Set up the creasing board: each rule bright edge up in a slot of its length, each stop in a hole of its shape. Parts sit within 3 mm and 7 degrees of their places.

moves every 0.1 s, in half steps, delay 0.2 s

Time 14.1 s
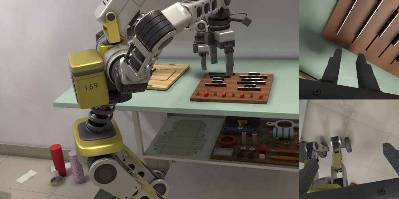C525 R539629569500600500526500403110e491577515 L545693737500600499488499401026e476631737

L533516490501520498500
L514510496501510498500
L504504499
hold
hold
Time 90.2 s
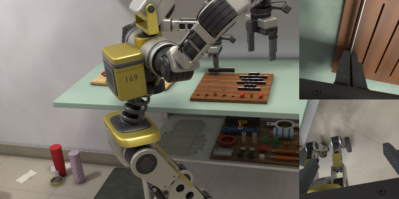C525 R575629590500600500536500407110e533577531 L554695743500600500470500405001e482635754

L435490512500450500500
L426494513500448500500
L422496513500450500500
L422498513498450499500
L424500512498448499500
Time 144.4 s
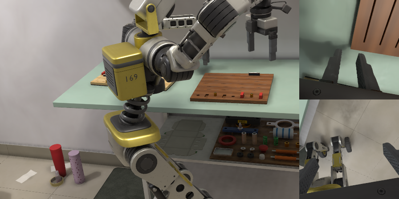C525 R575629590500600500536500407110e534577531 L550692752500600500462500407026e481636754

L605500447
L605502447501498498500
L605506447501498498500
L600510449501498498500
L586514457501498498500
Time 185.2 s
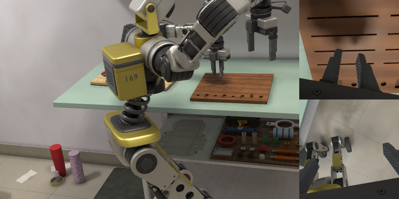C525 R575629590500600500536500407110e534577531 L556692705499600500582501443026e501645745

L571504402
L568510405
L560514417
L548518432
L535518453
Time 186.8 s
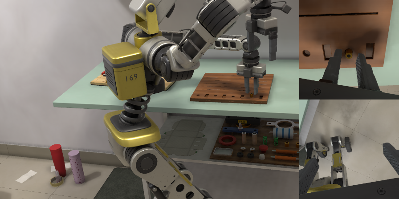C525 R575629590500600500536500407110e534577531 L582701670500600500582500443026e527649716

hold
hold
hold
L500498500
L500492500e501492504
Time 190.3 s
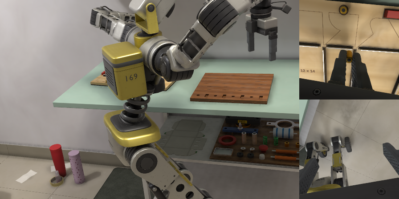C525 R575629590500600500536500407110e534577531 L473692794500600500582499443011e424617745

L413506599
L426508587
L440510571
L461510548
L476510528
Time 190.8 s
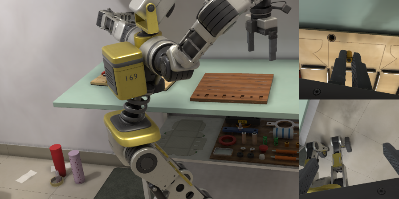C525 R575629590500600500536500407110e534577531 L452693818501600500582499443011e433623750

L491512514
L498514506
L502510501
hold
hold
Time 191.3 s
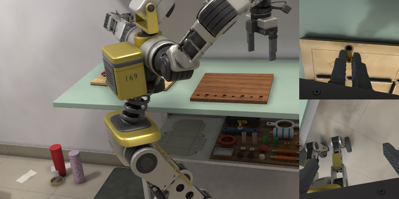C525 R575629590500600500536500407110e534577531 L449696822500600500582500443011e438626752

hold
L500506500
L499514502
L499518502
L500520500
L503520499
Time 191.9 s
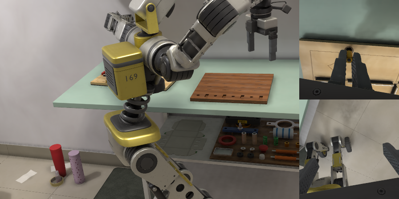C525 R575629590500600500536500407110e534577531 L448699822500600500582500443011e440627752

L502518501
L500514500
L500510500
hold
hold
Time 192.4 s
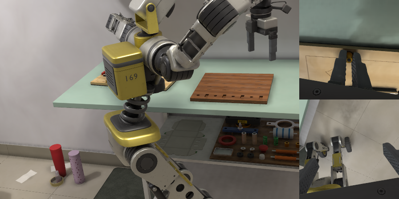C525 R575629590500600500536500407110e534577531 L449703822500600500582500443011e441629753

hold
L500500500500500500515
hold
hold
hold
L500496500
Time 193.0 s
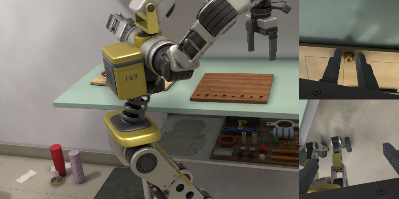C525 R575629590500600500536500407110e534577531 L449703822500600500582500443026e441629753

L500488500
L503472497500500500509
L507454492
L517440480500500500535
L533434465
L546438450500500500540e449478476
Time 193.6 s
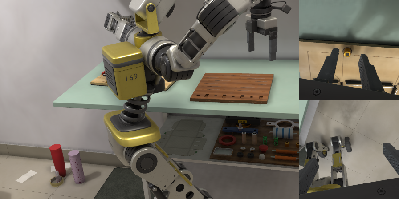C525 R575629590500600500536500407110e534577531 L450696821500600500582500443049e436624751

L556448441500500500540e457482477
L556462441
L548474446
L538486458
L526494473
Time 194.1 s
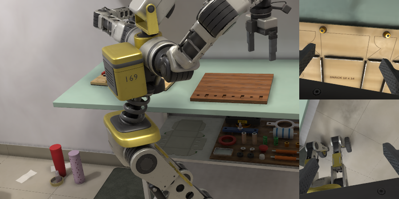C525 R575629590500600500536500407110e533577531 L463682807500600501582501443110e425619745

L513498486
L506498496
hold
hold
hold
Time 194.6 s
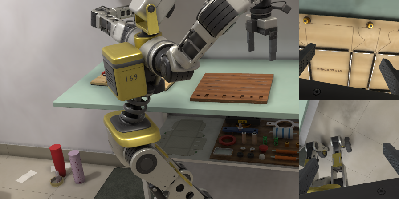C525 R575629590500600500536500407110e533577531 L468680802500600500582500443110e424618745

hold
hold
hold
hold
hold
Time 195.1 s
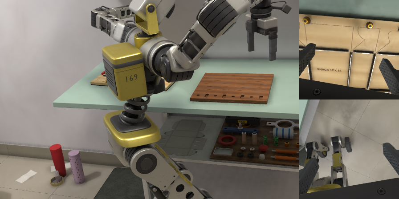C525 R575629590500600500536500407110e533577531 L468680802500600500582500443110e424618745

hold
hold
hold
hold
hold
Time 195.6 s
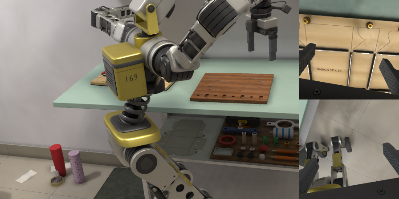C525 R575629590500600500536500407110e533577531 L468680802500600500582500443110e424618745

done
